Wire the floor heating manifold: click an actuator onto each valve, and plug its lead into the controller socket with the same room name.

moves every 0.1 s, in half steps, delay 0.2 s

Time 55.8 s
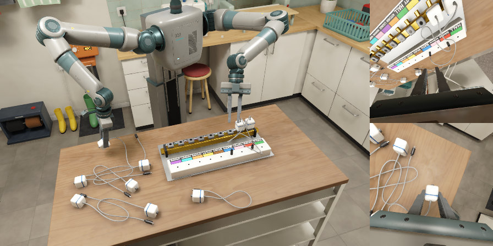C539 R391725495484599501454492589039e354596530 L543690485491582443599499483029e606615585

R648478532532506450500
R646478532529506452500
R646478532527504454500
R646478532525506456500
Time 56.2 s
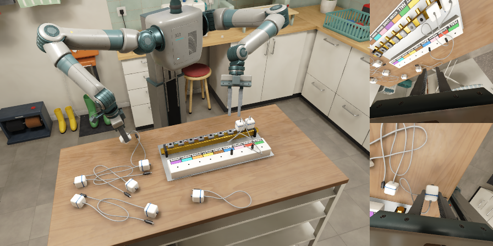C539 R418721500515597520455488588039e353603527 L543683484491582443599499483029e606611585

R646478532523506459500
R644478532521506461500
R644478532516506465500
R644478530514506467500
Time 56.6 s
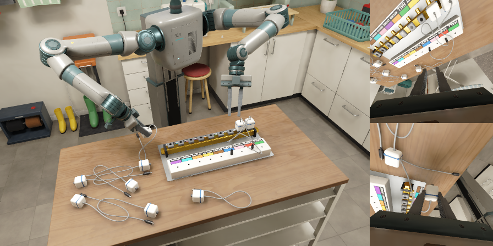C539 R444717506541584534454486588039e354617521 L543683484491582443599499483029e606611585

R644480530514506471500
R644480528512508473500
R647482524508510476500
R647484520505510480500
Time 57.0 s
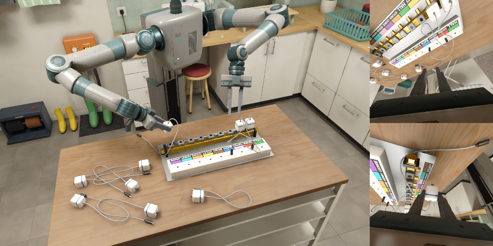C539 R470714511558570541454487588039e358632513 L543683484491582443599499483029e606611585

R647486518503512484500
R647486514499514486500e586598452
R648488510495514488500e596586450
R648488508493516489500
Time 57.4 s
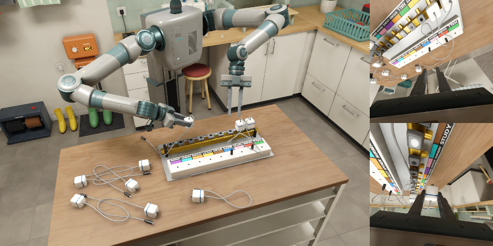C539 R497711514569560540458488590039e369651504 L543683484491582443599499483029e606611585

R646490506490518493500
R644492506488518495500
R624508501488516497500
R593534492490512499500
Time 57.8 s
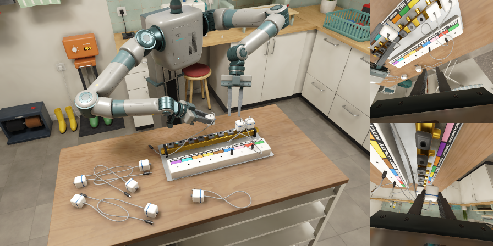C539 R524710515576557532466494594039e388666495 L543683484491582443599499483029e606611585

R559548486494508500500
R535542482
R521526485
hold
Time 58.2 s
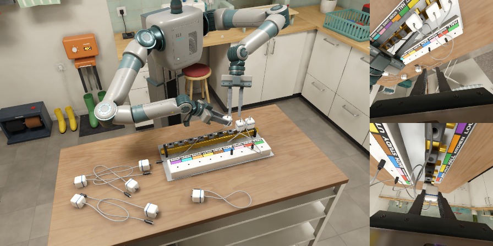C539 R543714514579557523473499596039e405677492 L543683484491582443599499483029e605611585

R504504498
hold
hold
hold
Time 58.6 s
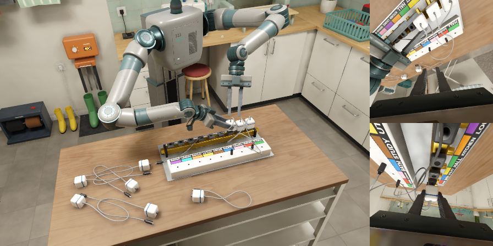C539 R545717512579557522474500596039e407680492 L543683484491582443599499483029e605611585

R500500502498500500500
hold
R502504502
R502508502
R500516504
R500520506
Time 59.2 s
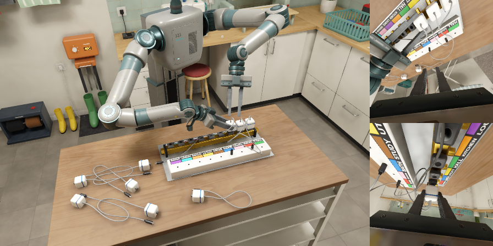C539 R546718511579557521474500596039e407680492 L543683484491582443599499483029e605611585

R500526506500500504500
R500532506
R499538508501500510500
R499538508501500510500
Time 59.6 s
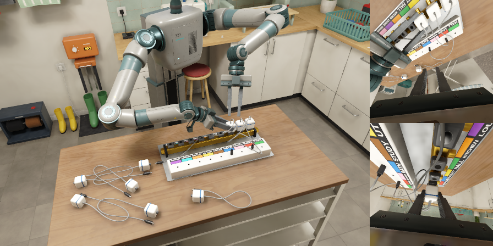C539 R546719511580556521474501597039e407681493 L543683485491582443599499483029e605611585

R497540508
R497538508
R498526506499500508500
R498512506500500504500
